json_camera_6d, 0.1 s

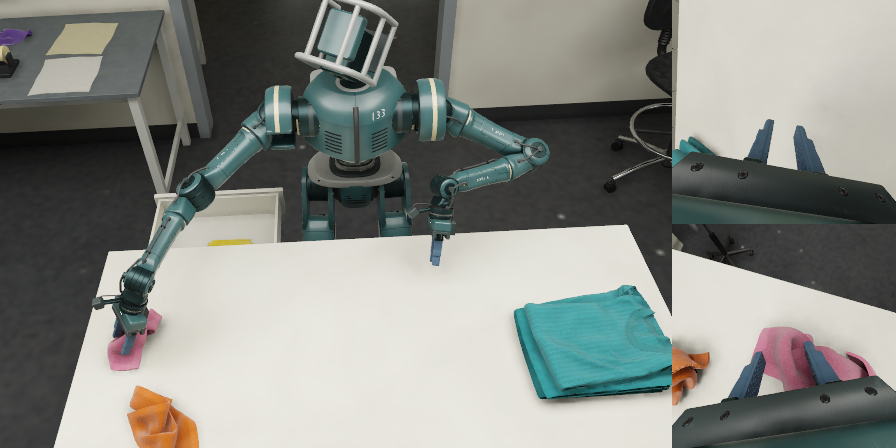R -562 308 1732, -36 80 47, -55 -60 59, 54. L 279 100 1865, -9 97 21, -1 -21 98, 29. Base. Camera 2281, -4 -70 -71
{"right": {"position": [-0.562, 0.308, 1.732], "rotation": [-0.753, 0.047, -0.657, -0.549, -0.595, 0.586], "gripper": 0.054}, "left": {"position": [0.279, 0.100, 1.865], "rotation": [-0.996, -0.086, -0.028, -0.009, -0.212, 0.977], "gripper": 0.029}, "base": [0.000, 0.000, 0.000]}

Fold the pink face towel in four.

{"right": {"position": [-0.565, 0.319, 1.737], "rotation": [-0.752, 0.046, -0.658, -0.550, -0.595, 0.587], "gripper": 0.054}, "left": {"position": [0.279, 0.101, 1.865], "rotation": [-0.996, -0.087, -0.028, -0.009, -0.211, 0.977], "gripper": 0.029}, "base": [0.000, 0.000, 0.000]}
